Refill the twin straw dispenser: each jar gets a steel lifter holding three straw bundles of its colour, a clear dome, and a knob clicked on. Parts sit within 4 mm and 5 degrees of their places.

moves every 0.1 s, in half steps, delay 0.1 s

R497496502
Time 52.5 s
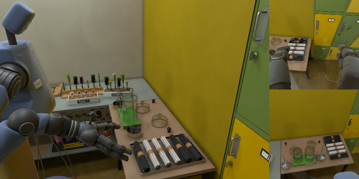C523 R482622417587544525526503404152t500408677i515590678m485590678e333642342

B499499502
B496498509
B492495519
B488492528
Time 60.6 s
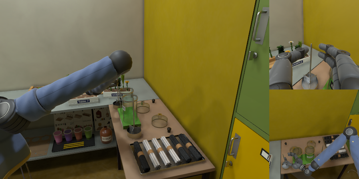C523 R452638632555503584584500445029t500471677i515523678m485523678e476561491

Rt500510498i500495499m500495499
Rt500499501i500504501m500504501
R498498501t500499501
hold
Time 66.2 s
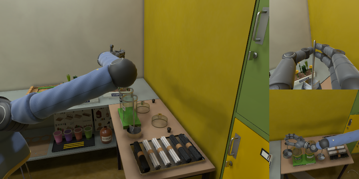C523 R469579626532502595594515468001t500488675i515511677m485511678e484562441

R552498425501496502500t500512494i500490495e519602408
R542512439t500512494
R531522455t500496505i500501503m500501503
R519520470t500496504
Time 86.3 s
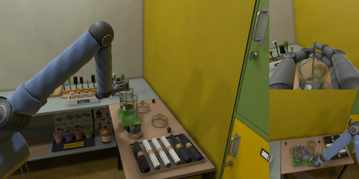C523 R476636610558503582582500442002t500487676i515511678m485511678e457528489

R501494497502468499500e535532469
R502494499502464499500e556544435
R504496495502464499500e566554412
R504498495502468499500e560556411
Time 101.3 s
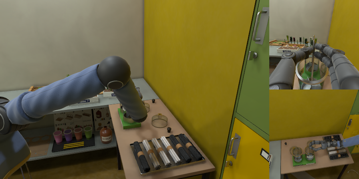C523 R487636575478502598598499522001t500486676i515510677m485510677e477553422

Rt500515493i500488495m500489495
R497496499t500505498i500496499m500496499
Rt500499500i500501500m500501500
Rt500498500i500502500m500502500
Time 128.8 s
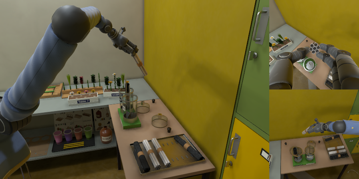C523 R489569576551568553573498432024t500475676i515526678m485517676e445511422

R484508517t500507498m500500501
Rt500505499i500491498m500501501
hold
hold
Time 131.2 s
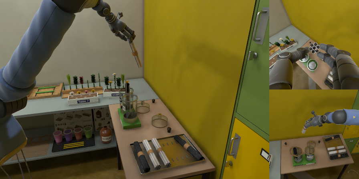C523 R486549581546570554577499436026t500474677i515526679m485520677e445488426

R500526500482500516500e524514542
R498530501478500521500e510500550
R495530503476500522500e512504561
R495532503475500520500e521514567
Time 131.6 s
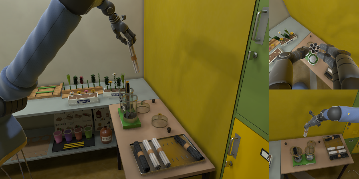C523 R486555582537581545577499436026t500474677i515526679m485520677e449489434

R498534501475500520500e514510569
R500534500475500520500t500505499m500499500e503500569
R498528501478500518500t500504499m500500501
R496522500483500515500
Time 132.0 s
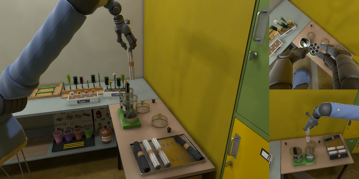C523 R486563582524593529577500437026t500474677i515526679m485520677e450490448

R496514500489502512500
R497508499491502508500
R497504499493500504500
hold
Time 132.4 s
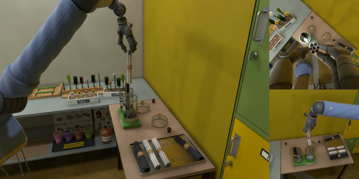C523 R486567582515597520577501436026t500474677i515526679m485520678e449489456

hold
hold
R496496498502498499500
R496496498504494500500
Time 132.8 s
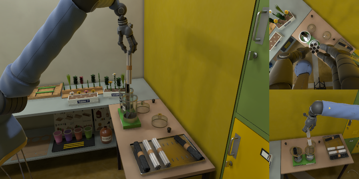C523 R486568582514597519577501436026t500474677i515526679m485520678e449489457

R498496497506490499500
R499496494509488499500
R499496494511486498500
R499496494512484497500
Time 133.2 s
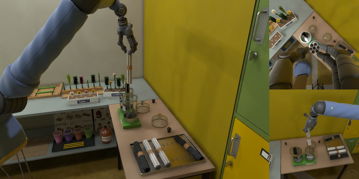C523 R486568582514596523581503441026t500474677i515526679m485520678e451490453

R497498495511486498500
R496500498509488499500
R496508498507492500500
R497518499
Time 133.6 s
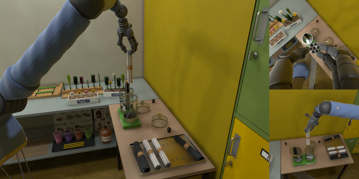C523 R486568581512594532586506450026t500474677i515526679m485520678e455495445

R499534498502498499500
R496550498e529532498
R496570498
R496586498
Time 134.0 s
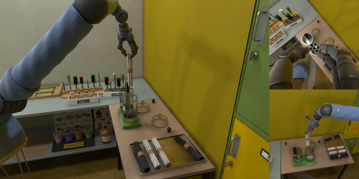C523 R486575581512593534588506452026t500474677i515526679m485520678e459499443

R497596499
R496596498m500499499e539552502
R496600498t500506498i500492498m500498499
R496602498t500505499m500499500
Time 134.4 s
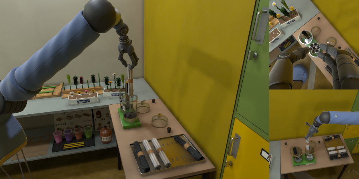C523 R486595582512594533588506452026t500474677i515526679m485520678e466507443

R496602498t500504499i500493498
R496600498t500505499i500492498e534552509
R497596499t500506498i500491497m500499499e533552512
R496594498t500507498m500498499e529550513
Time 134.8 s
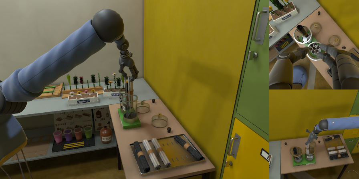C523 R486617582512594533588506452026t500474677i515526679m485519678e472516445

R496582498t500508497i500490497m500497499e525542513
R496568498t500509497i500489497m500497499
R496550498
R496536498t500505498i500491497m500501500
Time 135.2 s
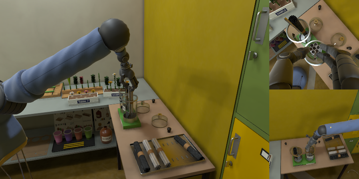C523 R486636582512594533588506452024t500475676i515525678m485518677e476524448

R497518499
R497508499t500504499i500493498m500500499
R497502499t500502500i500498500m500499500
Rt500499500i500501500m500500501
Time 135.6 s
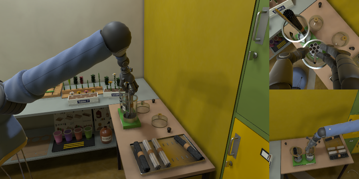C523 R486642582512593534588506452025t500474676i515525678m485519677e478526449

Rt500498500i500502500m500502500
Rt500497500i500503500m500504500
Rt500496500i500504500m500505500
Rt500495500i500505500m500510501
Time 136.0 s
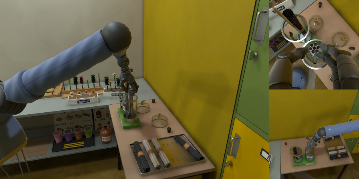C523 R486642582512593534588506452029t500472677i515528679m485520677e478526449

Ri500503500
Rm500507501
hold
hold
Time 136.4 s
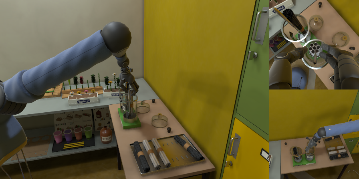C523 R486642582512593534588506452041t500467677i515532679m485529678e478526449

Ri500500499
hold
R497494499
hold
R496492498
R496490498
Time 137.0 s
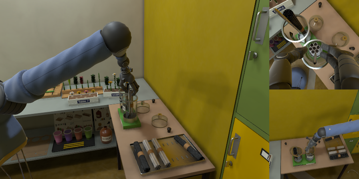C523 R486642582512593534588506452041t500467677i515532678m485531678e478526449

R497484499
R497480499
R497472499
R497466499
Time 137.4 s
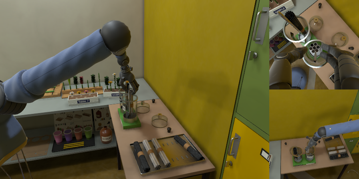C523 R486639582512593534588506452041t500467677i515532678m485531678e477525449

R497466499
R497472499
hold
R497492499
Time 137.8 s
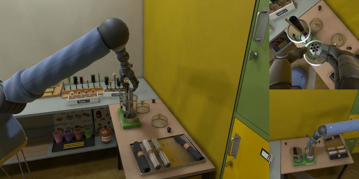C523 R486633582512593534588506452041t500467677i515532678m485531678e476522447

hold
hold
R499496498
R502496499 B499502500
R506498499 B498504500
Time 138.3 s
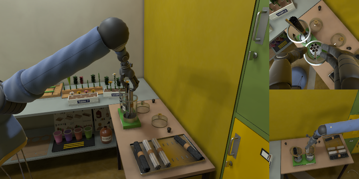C523 R486633582512593534588506452041t500467677i515532678m485531678e476522447

R509496499 B497506500
R513494502e507514503 B496507500
R518496503 B495509500
R523498502 B494511499
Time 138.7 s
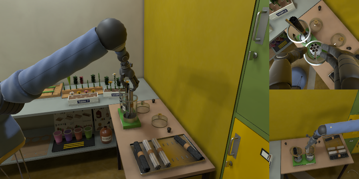C523 R486633582512593534588506452041t500467677i515532678m485531678e473523447

R524496501 B493512499
R524496501500500500500 B493513500
R527496502 B492514500
R531498504 B492514500
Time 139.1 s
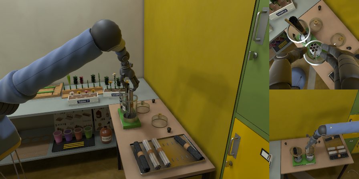C523 R486633581511594534588507452041t500467677i515532678m485531678e468524447

R530496503 B492514500
R529498501 B492514500
R527498502 B493514499
R527496502 B493513499
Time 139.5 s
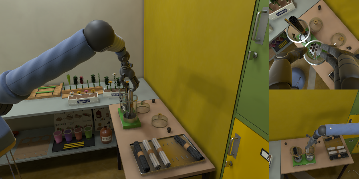C523 R487633581511594533587507452041t500467677i515532678m485531678e462524447

R525494503 B493512500
R520496502 B494511500
R517496501 B495509500
R513496502 B496507500
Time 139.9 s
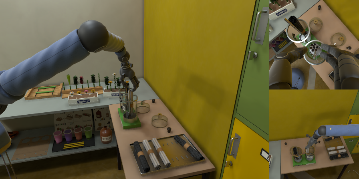C523 R487633581511594534587507452041t500467677i515532678m485531678e456524447

R509498499 B497505500
R504498500e506512506 B498504500
R502496499
hold
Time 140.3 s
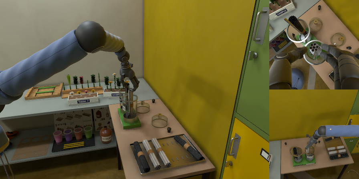C523 R486633581511594534587507452041t500467677i515532678m485531678e454525448

hold
hold
hold
R499478494500506504500t500502500i500498500m500499500
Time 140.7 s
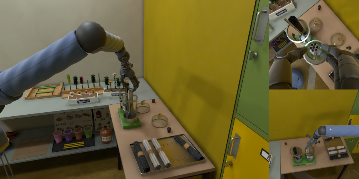C523 R487633581512593534587506452041t500467677i515532678m485531678e454525447

R504462488501516509500t500504499m500498500
R510444475502524515500t500502500m500499500
R518438461503530520500
R528436443501540525500
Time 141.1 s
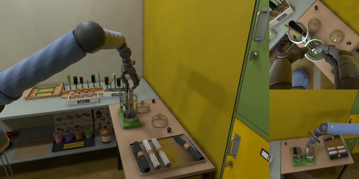C523 R488625578508594534580514441037t500470676i515530678m485529678e453525444

R537442427499546529500e509520457
R544460412494548532500e510526459
R550478403489550532500e509528466
R555498395488552533500
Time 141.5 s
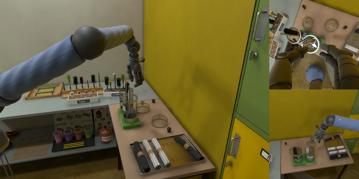C523 R497616561499595531552527419038t500469677i515530678m485529678e454528433

R556512392485552533500e506514482
R554526394482550532500e496490498
R553530396481550530500e490476511
R552538397480552529500e491478520
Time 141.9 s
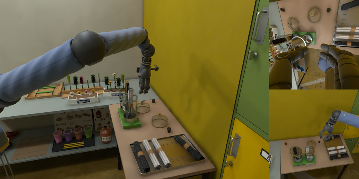C523 R508620539486596525512527404038t500469677i515530678m485529678e455531427

R552542397482552528500e496486524
R550550398482552528500e505504520
R551554400483550525500e514524515
R549558404485550521500e517532508
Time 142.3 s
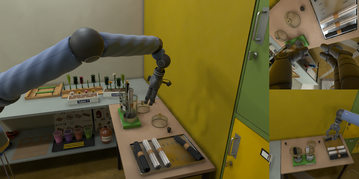C523 R519630518474594521471513405038t500469677i515530678m485529678e454529427

R544562404488550522500e520546497
R541564406491550520500e524562482
R542570408494548518500e522564475
R541574411497548518500e520572468
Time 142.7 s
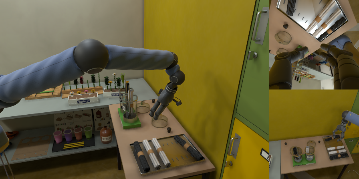C523 R530643499468591526437500422038t500469677i515530678m485529678e458538423

R538578413499548517500
R534584418502546518500
R530590423503544520500
R526594432502542518500
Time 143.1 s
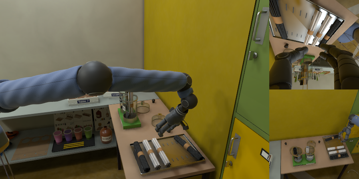C523 R538661481465586538416489447038t500469677i515530678m485529678e461554413

R521596440500538519500
R514588451501532516500
R507576463500524512500
R501558476500516507500
